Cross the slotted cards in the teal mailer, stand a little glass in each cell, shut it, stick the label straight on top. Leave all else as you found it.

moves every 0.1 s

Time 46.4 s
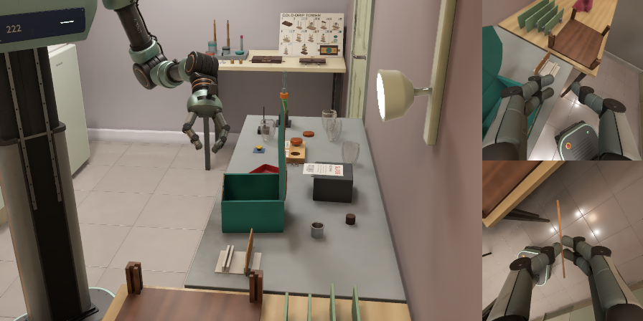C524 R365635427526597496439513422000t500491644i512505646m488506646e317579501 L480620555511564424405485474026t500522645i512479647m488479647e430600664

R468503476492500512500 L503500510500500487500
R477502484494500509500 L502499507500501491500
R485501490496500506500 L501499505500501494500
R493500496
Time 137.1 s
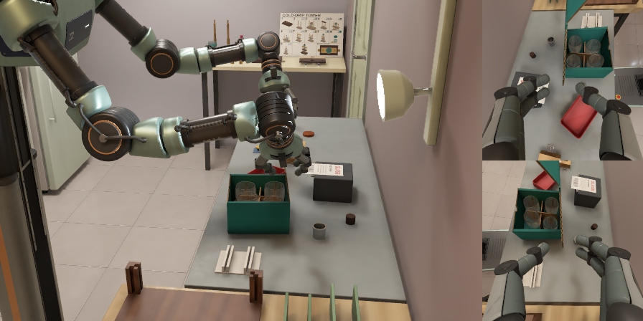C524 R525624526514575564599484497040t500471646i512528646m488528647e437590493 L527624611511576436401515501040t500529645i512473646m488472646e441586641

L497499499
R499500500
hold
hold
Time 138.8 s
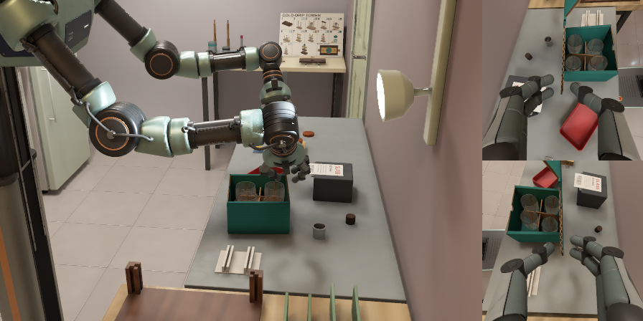C524 R527631532511576565599485500021t500480646i512519646m488518647e440589498 L528631605510576436401515503023t500520645i512480646m488479646e442586637

R499506506t500505500i500495500m500494500 L499505494t500495500i500504500m500504500
R499503503t500505500i500495500m500494499 L499502497t500495500i500504500m500504500
Rt500505500i500495500m500494499 Lt500495500i500504500m500504500
Rt500505500i500495500m500494500 Lt500495500i500504500m500504500
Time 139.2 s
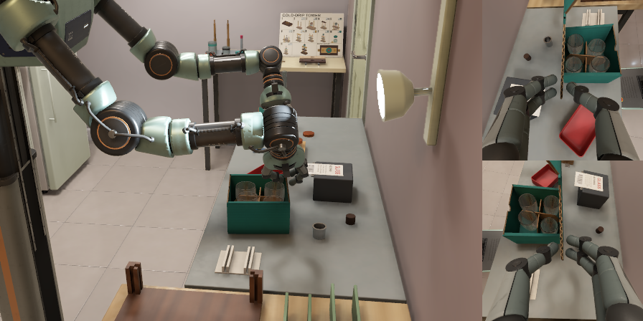C524 R527633533512576564599485500009t500486646i512513647m488511647e440589500 L528633603510576436401515503012t500514645i512484646m488484646e442586636

Rt500505500i500495500m500495500 Lt500495500i500504500m500504500
Rt500505500i500495500m500495500 Lt500495500i500504500m500504500
Rt500505500i500495500 Lt500495500i500504500m500504500
Rt500501500i500497500m500499500 Lt500496500i500504500m500505500
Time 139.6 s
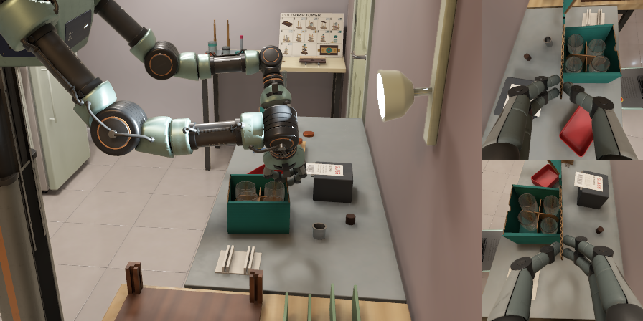C524 R527633533512576564599485500000t500490646i512508647m488507647e440589500 L528633603510576436401515503002t500508645i512489646m488488646e442586636

Rt500504498i500498499m500496498 Lt500499500i500504500m500505500
Rt500508496i500495497m500493497 Lt500499500i500501500m500501500
Rt500511495i500493497m500491496 Lt500495498i500502499m500502499
Rt500510495i500494497 L498499500500499501500t500491495i500505497m500504497
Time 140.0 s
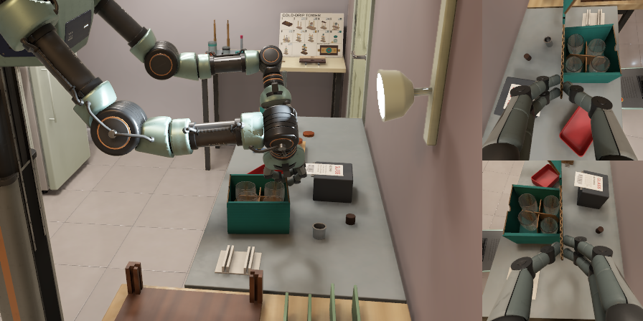C524 R527633533512576564599485500000t500491646i512507646m488506647e440589500 L528633603510576436401515503000t500507646i512490647m488490647e442586636

R497499500500504502500i500493497m500491496 L496500500499496502500t500489495i500507497m500506497
R495500500501507504500 L495501500499493503500t500491495m500507497
R493501501502509504500 L493501501499491504500t500491496
R492502501502510504500 L492502500499490505500
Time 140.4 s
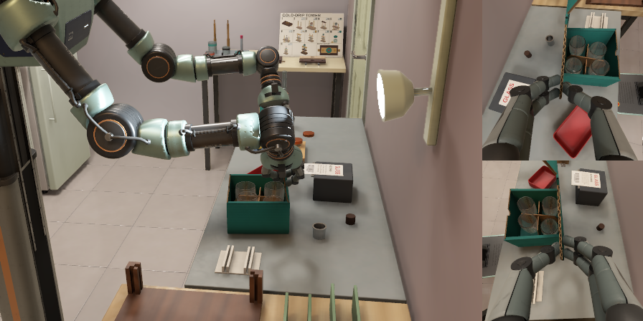C524 R525634534514575564599489491000t500491645i512507646m488506647e437591500 L526633603512576436401511493000t500506645i512490646m488490646e439588636

R489502502503515506500 L490503498497485506500m500508497
R487502504504521509500 L487503496496479508500
R485502507505523509500 L484503494495477509500
R485502509506524509500i500496499m500489496 L484503492494477509500
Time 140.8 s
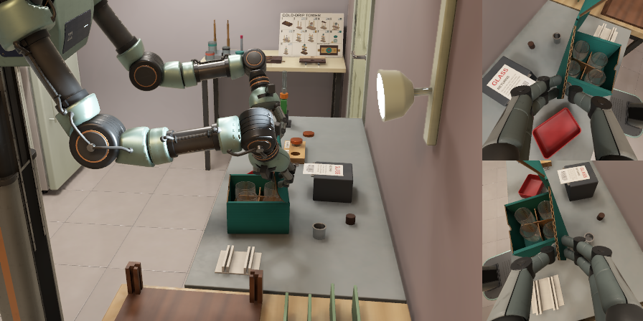C524 R521634535524574563593501464000t500491645i512506646m488508647e427597500 L522634602522574437406499466000t500506645i512492646m488489646e429595636

R485502512508523508500 L485502489492478509500
R486502514510522507500 L485503487491478508500
R486502515511522506500 L486503485489478507500
R488502516511521505500 L487503484488479506500
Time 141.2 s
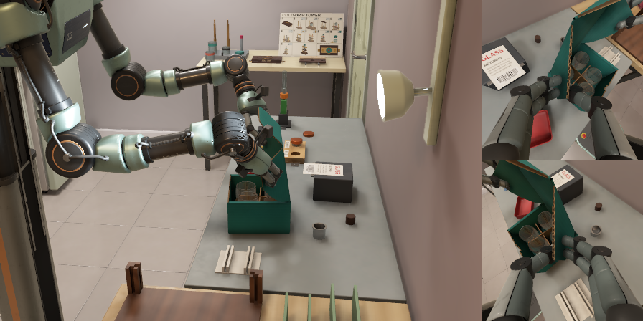C524 R515635539537569562575517436000t500490646i512506646m488507647e414602502 L516635598535570437423483439000t500506645i512491646m488489646e416601633

R489502516511519503500 L488503485489481504500
R491502514511516501500 L490503486489483501500
R492503514512515500500 L491504486489484500500
R493503515512515499500 L492504486489485499500
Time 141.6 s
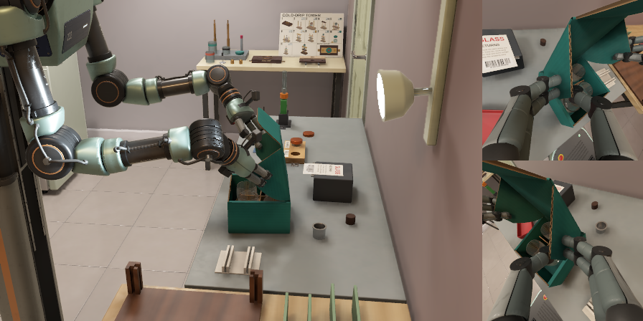C524 R512636545552561560556529422001t500489646i512507646m488507647e402605508 L512636592550561438442471424000t500507646i512490646m488489646e403605627

R494503516512515498500 L493504485488486499500
R494503516512513496500 L494504485488487497500i500505498
R492507512509507491500 L492508488491492491500
R489510507505502485500 L488512493495498486500
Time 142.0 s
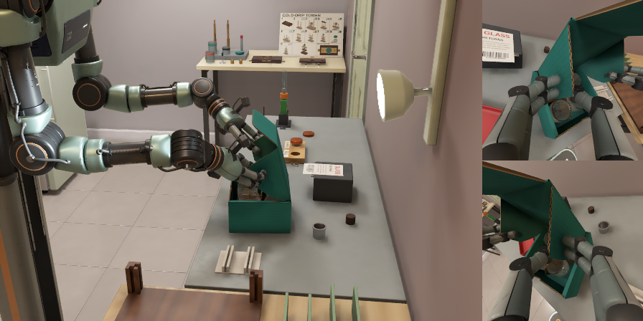C524 R509638549567549556543535417004t500487647i512508647m488509647e391605516 L510638588566549442455464418004t500509647i512488646m488488646e392605620

R487513505502499482500 L486514495497501483500
R488513504502499482500 L487514496498501482500
R489513504502499483500 L489514497498501483500
R491514503501498484500 L491515497499502484500
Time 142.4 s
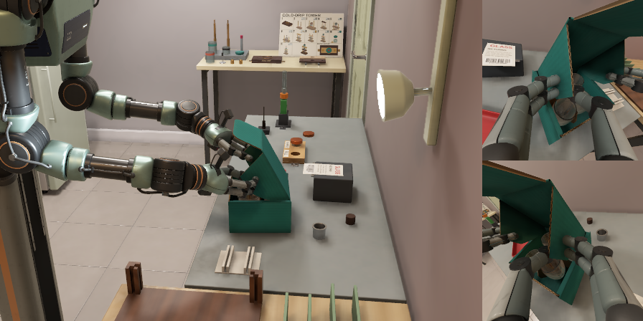C524 R505644550579531553548523416004t500487647i512508647m488509647e382605517 L505644588577531444449477417004t500509647i512488645m488488646e383605620

R493511502501498487500t500514494i500495498m500488496 L493512498499503486500t500487493i500507499
R494509501500499489500 L495509499500504489500
R495506501499500490500 L496507499500504491500
R495505502498500491500 L496506499500505491500
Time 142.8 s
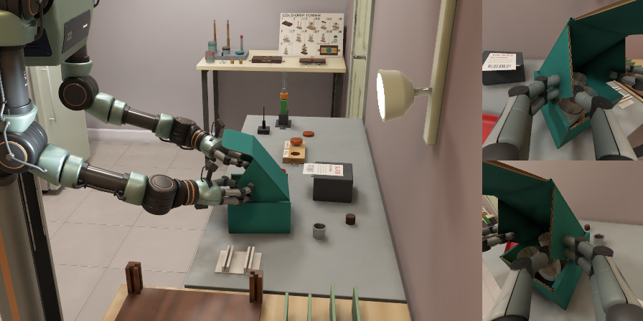C524 R503648549584519551550512414003t500489647i512508646m488509647e381605517 L503648588580519443444487418002t500508646i512489646m488488646e384605622

R497503501499499494500 L497503500500504494500
R499501501 L498501499
hold
L499499499
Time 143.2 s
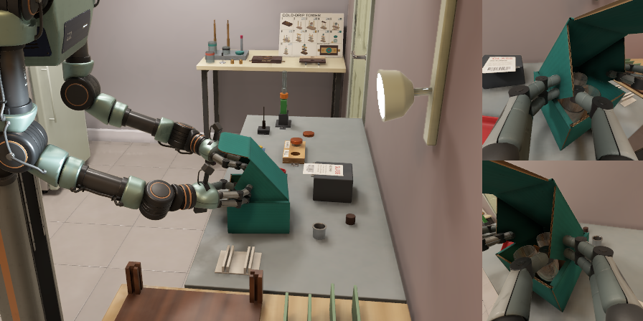C524 R502650549585515550549509413002t500489646i512508646m488508647e381605517 L503650588580515442443490419003t500509646i512489646m488488646e385605623

Lt500489495i500505499m500507498
Lt500495498i500502499m500503499
Lt500501500i500499500m500499500
Lt500502500i500498500m500498500
Lt500502499i500497500m500497500
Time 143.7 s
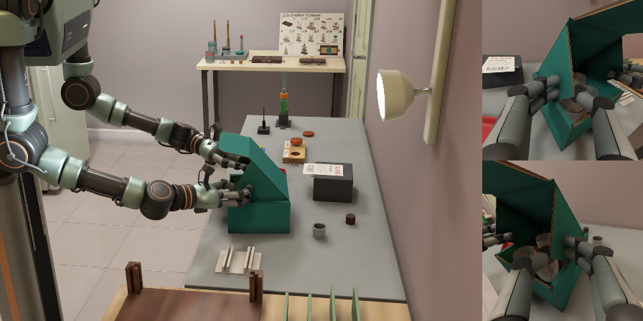C524 R502650549585515550550509414002t500489646i512508646m488509647e381605517 L502649588579515441442490419007t500512647i512488645m488487646e385605623

Lt500503499i500495501m500495501
Lt500512499i500488501m500488501
Rm500490497 Lt500521499i500478501m500478501
Rm500490496 Lt500526499i500470500m500472500
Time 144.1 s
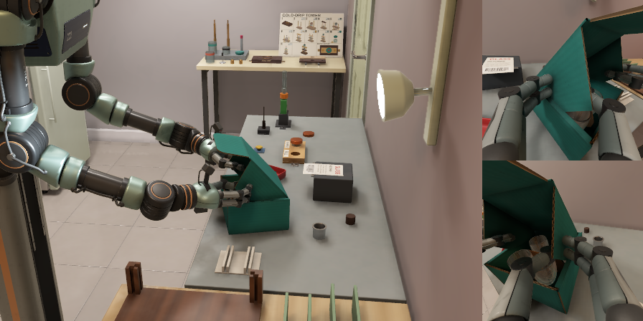C524 R502649550585515551550509414000t500490646i512507646m488508647e382605517 L503649588579514440441490420039t500528646i512472647m488471647e385605623

Ri500496499 Lt500525499i500472500m500473500
Lt500518500i500483500m500483500
Li500494500m500494500
Lt500504500
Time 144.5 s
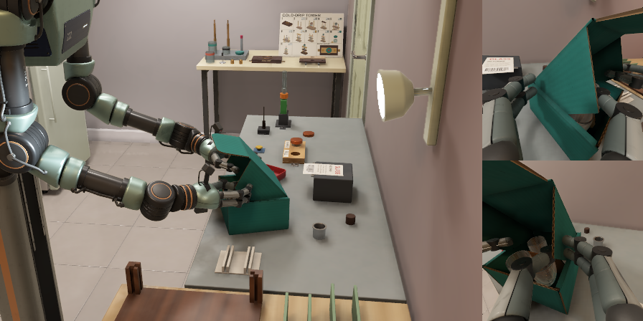C524 R502649550584515552551509414000t500490646i512507647m488508647e382605516 L503649588579514440441490420081t500549646i512451647m488452647e385605623

Lt500501500i500501500
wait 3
L495501500
L489502500
L482502502
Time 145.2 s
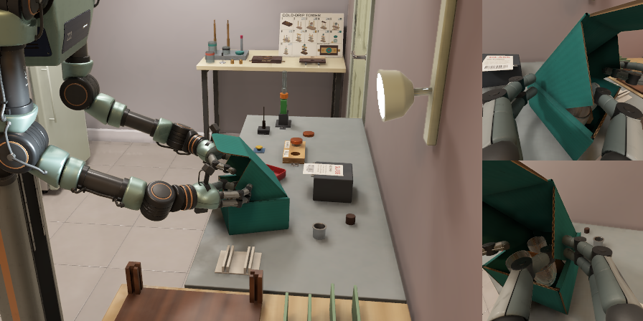C524 R502649550584515552551509414000t500490646i512507647m488508647e382605516 L500650588579515440441490420080t500549646i512452647m488452647e384605623

L477499504
L482496508502503499500
L493491513505508499500
L500483521508515500500
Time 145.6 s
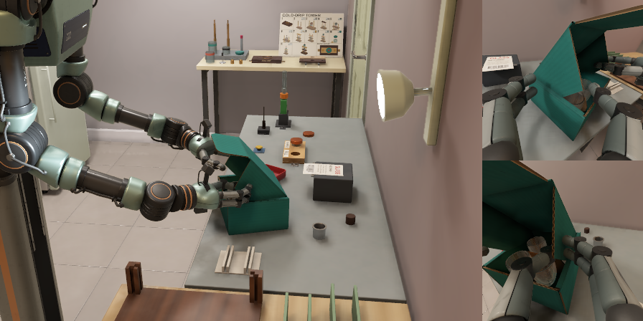C524 R502649549584515552551509414000t500490646i512507647m488508647e382605516 L494648592574517435434494425080t500549646i512452647m488452647e378605628

L503475528512521500500
L511466522515526499500
L520461510516528500500
L527457501517529500500
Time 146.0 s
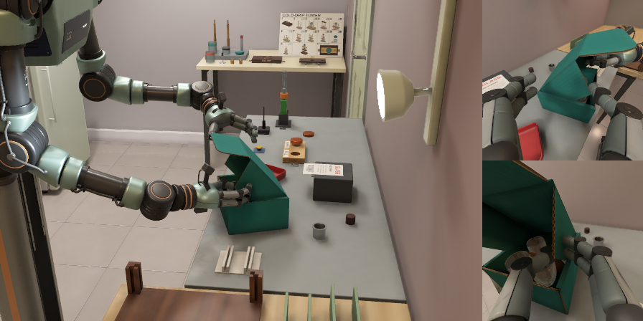C524 R502649550584515551551509414000t500491646i512507647m488508647e382605516 L499633600544534417411508456080t500549646i512452647m488452647e391604644

L529457495517528500500
L527456488516528500500
L521461480515525500500
L509472466510517499500
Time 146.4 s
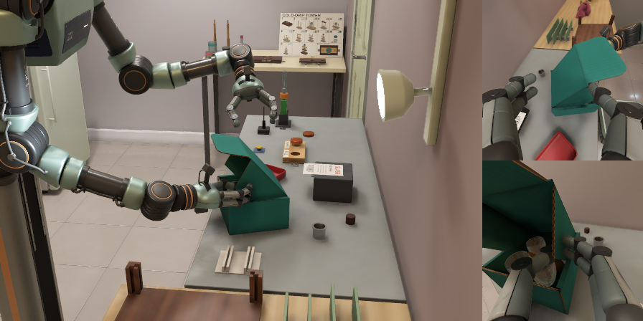C524 R502649550584515551551509414000t500491646i512507647m488508647e382605516 L510617594512554416401514495080t500549646i512452647m488452647e422598641

L495486453
L488495457
L490496469500500500500
L494498484
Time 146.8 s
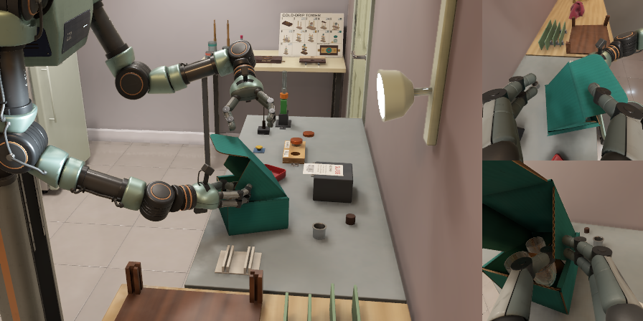C524 R502649549584515552551509414000t500491646i512507647m488508647e381605516 L506614577509555417401514498080t500549646i512452647m488452647e423598626

hold
hold
hold
hold
hold
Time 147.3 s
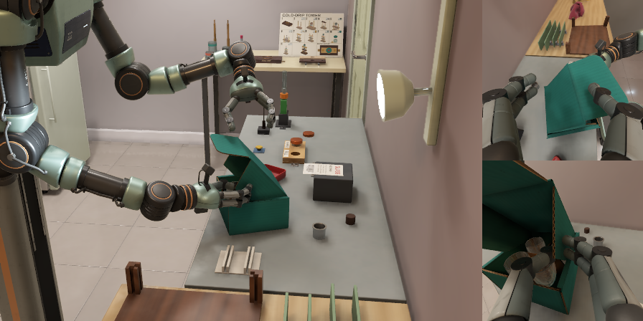C524 R502649550584515552551509414000t500491646i512507647m488508647e382605516 L506615577509555417401514498080t500549646i512452647m488452647e423598625

L482508497495489499500
L464517494491478499500
L464518495491480499500
L481515498
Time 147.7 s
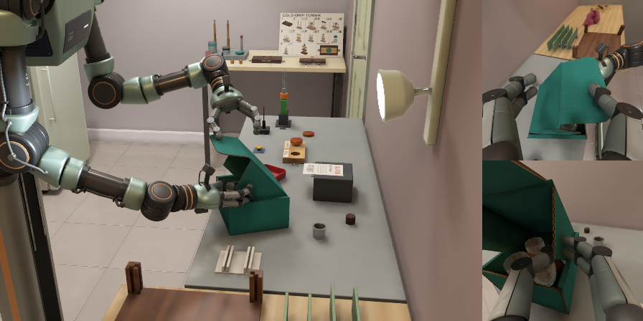C524 R502649550584515552551509414000t500491646i512507647m488508647e381605516 L496620575529547416404514475080t500549646i512452647m488452647e401605622

L496516500499498500500
L504517501
L505517501500500501500
L504514501500500502500
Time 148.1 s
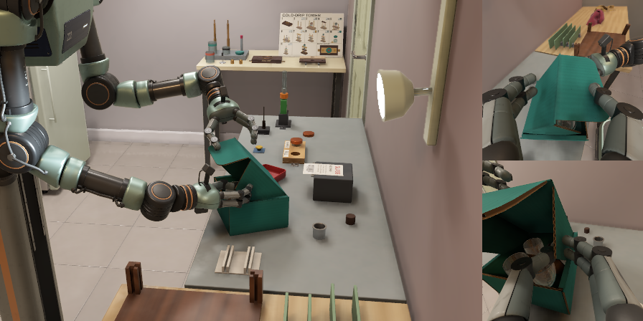C524 R502650549584515552551509414000t500491646i512507647m488508647e382605516 L497627576530546416405513473081t500550646i512452647m488452647e400605623

L504513501499500504500
L505512502499500504500t500498500
L508514502499500506500
L511517503499500509500
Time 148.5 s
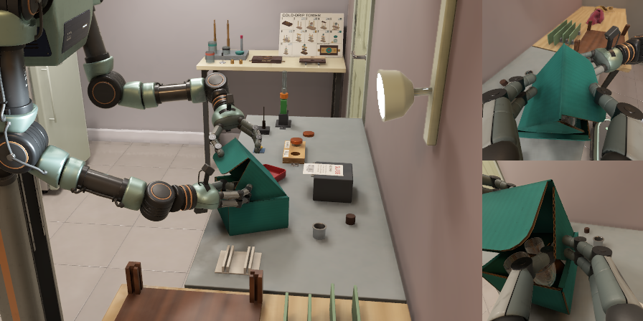C524 R502649549584515552551509414000t500491646i512507647m488508647e382605516 L499633576526546415404505473081t500550646i512452647m488452647e404604625

L512516503498500510500
L510513502498500510500
L505508501499500507500t500497500
L502503500
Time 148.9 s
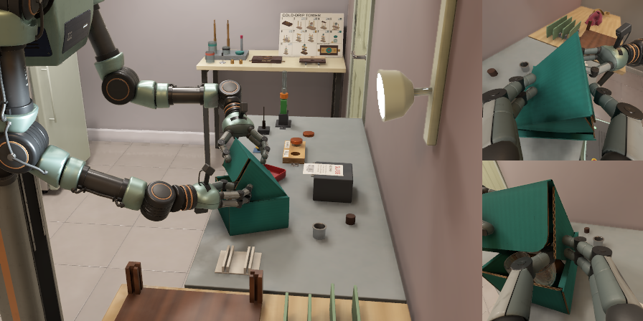C524 R502650550584515552551509414000t500491646i512507647m488508647e382605516 L503639577519547414404491474081t500550646i512452647m488452647e413602627

L499501500500499501500
L499500500
Rt500509496m500489496
Rt500504498i500498499m500495498
Rt500499500i500501500m500501500 Lt500498500
Rt500498500i500502500m500502500
Rt500497500i500503500m500503500
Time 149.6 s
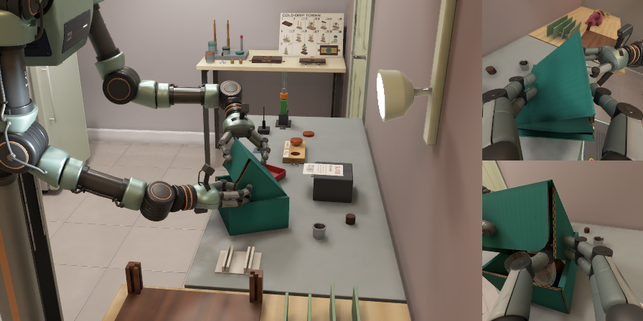C524 R502649549584515552551509414003t500489646i512508647m488510648e382605516 L504639577519547414404489473080t500549645i512452647m488452647e413602627

Rt500496500i500504500m500504500
Rt500491500i500509500m500508500
Rt500490500
Rt500491500m500505500
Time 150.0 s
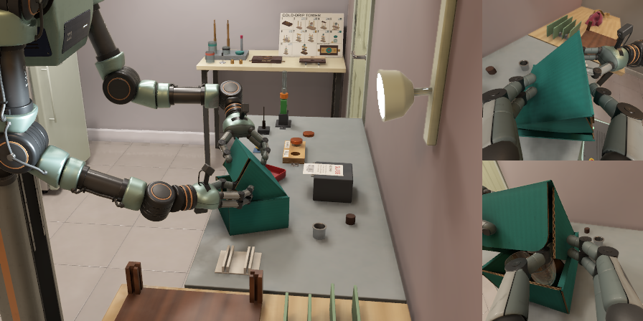C524 R502649549584515552551509414016t500483646i512516647m488516647e382605516 L504639577519547414404489473080t500549645i512452647m488451647e414602627

Rt500493499m500502499
Lm500501499
Lm500502499
Rt500498501
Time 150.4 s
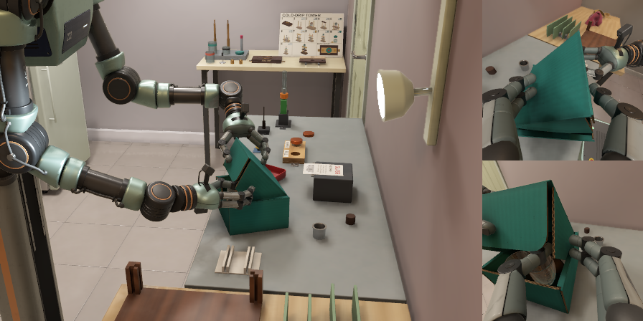C524 R502649549584515552551509414023t500478644i512518647m488518647e382605516 L504639577519547414404489473081t500550645i512452647m488451646e414602627

R496500500 Lt500497500
R491502498t500499501 Lm500502500
R484502496t500500501
R478500492t500503500
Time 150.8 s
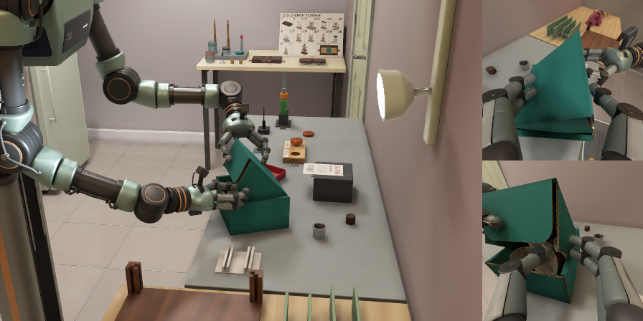C524 R497650548584515552551509414024t500477646i512518647m488518646e379604516 L504639577519547414404489473080t500549645i512452647m488451646e414602627

R481499487t500504500 Lm500502501
R492498481
R500495471 L496502498501499496500t500498501m500503501
R503490461 L492506497502498491500
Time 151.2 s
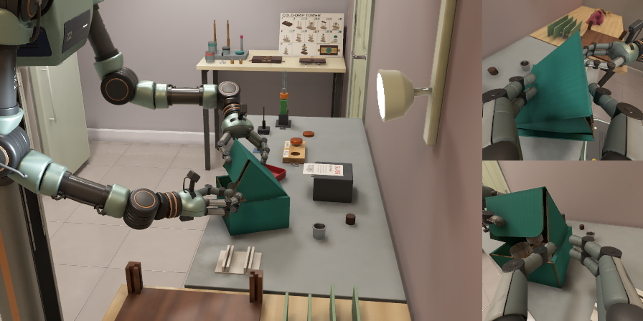C524 R495649538584515552551509414020t500481645i512518647m488518646e374604509 L503640577522547415404494472080t500549645i512452647m488451647e412602627

R504484457 L490508497503498489500
R505479461 L490508497503499488500m500503500
R506479468 L491510498503499488500
R505484479 L493510499503500488500m500504500
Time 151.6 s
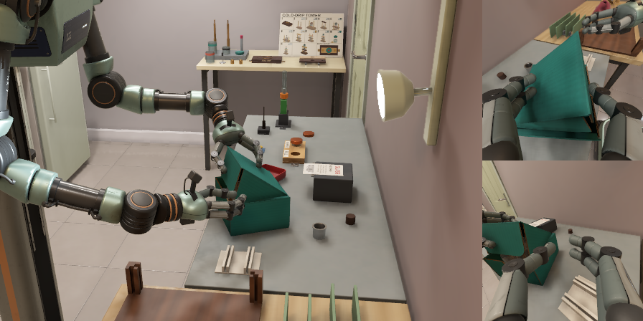C524 R497641522584515552551509415020t500481645i512518647m488518646e374602493 L499644576531546417405512471080t500549646i512452647m488451647e403604624

R503490488 L494511499503500487500
L493512499503500486500
L494509499503500489500
Lt500499500m500504500
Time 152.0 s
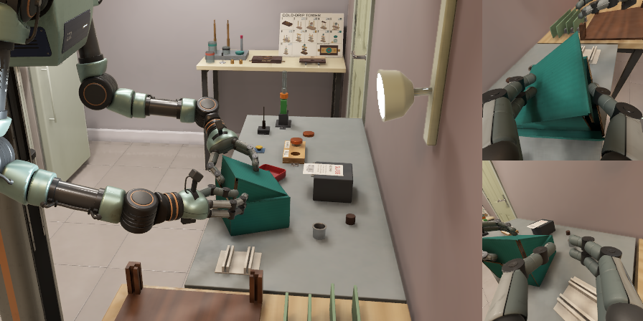C524 R498639520584515552551509414020t500481645i512518647m488518646e374601490 L497649575539544419409529472080t500549646i512452647m488451647e397605623

hold
hold
Lt500499500m500505500
Lt500500499i500499500m500503500
L499498500499499503500t500507500i500492500m500496500
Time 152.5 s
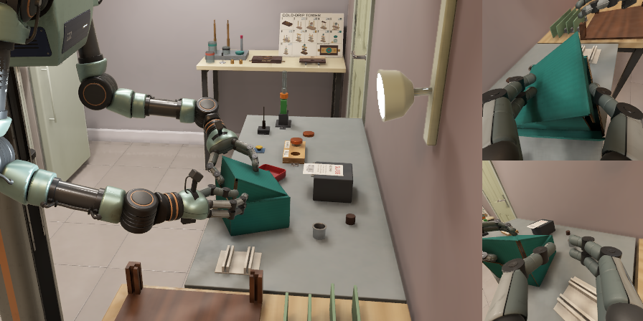C524 R498640520584515552551509414020t500481645i512518647m488518646e374601490 L497649575539544419408529472082t500550645i512451647m488451647e397605623

L500496499497497508500t500509500m500494500
L499494499497497510500t500508500m500494500
L498495499497499509500t500503500m500495500
L496497499498500507500m500498500
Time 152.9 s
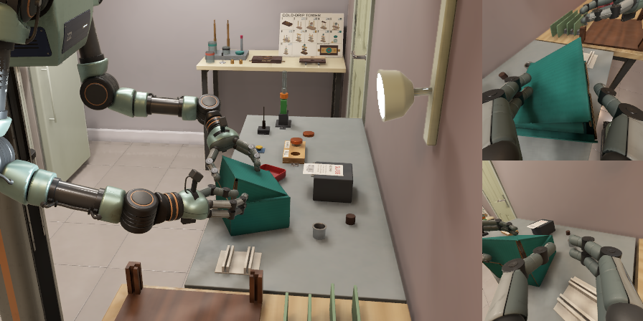C524 R498640520584515552551509414020t500481645i512518647m488518646e374601490 L497647575535546418406515468097t500558646i512444647m488444647e398605623

L495499499499500505500t500499500
L495502499499500504500t500499500
L495505499499500503500
L495508500499500503500
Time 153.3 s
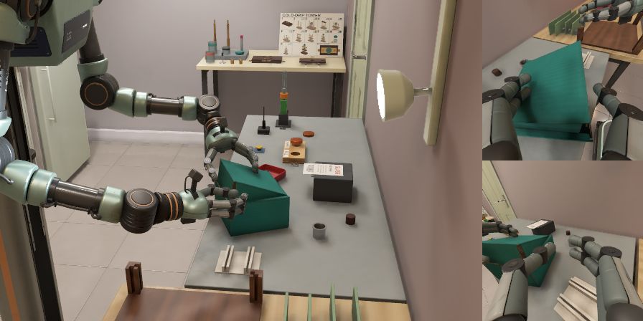C524 R498639520584515552551509414020t500481645i512518647m488518646e374601490 L495648574533546418406510468097t500557646i512444647m488442646e398605622

R500499500 L495510500
L496511500499500503500m500503500
L496510500
L497508500500500502500
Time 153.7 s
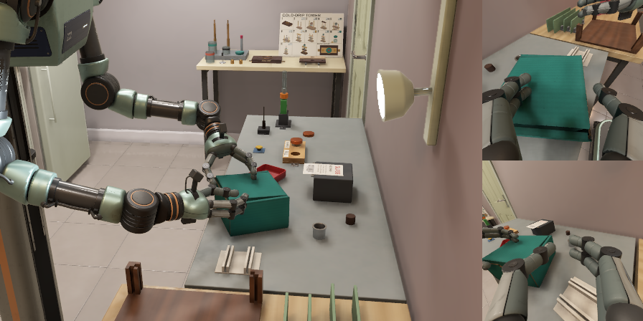C524 R498639520584515552551509414020t500481645i512518647m488518646e374601490 L494652574531546417406507468097t500557646i512444647m488442646e399605623

L497506500m500504501
L498504500
L499503500
L499503500
